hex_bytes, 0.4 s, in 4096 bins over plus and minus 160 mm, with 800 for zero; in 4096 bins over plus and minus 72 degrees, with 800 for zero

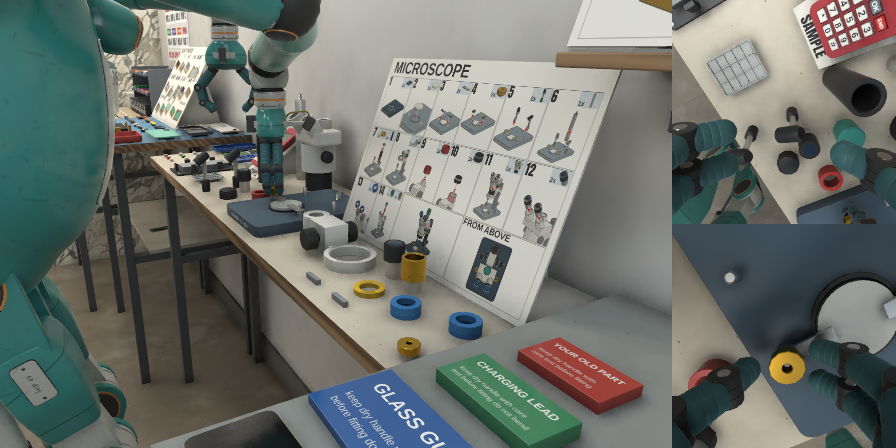R -121 253 1022, 1 100 -1, 6 -1 -100, 32, tips 0 -25 146, 12 24 147, -12 24 147. L -240 133 1233, 0 100 0, 100 0 -2, 57, tips 0 38 136, 12 -37 137, -12 -37 137. Base. Camera 305, 0 31 95, 100 0 0

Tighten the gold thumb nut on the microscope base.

7E7808800806807283BF28008008008008008008008008008008008008008008008AD800800800800800800800800800800800800
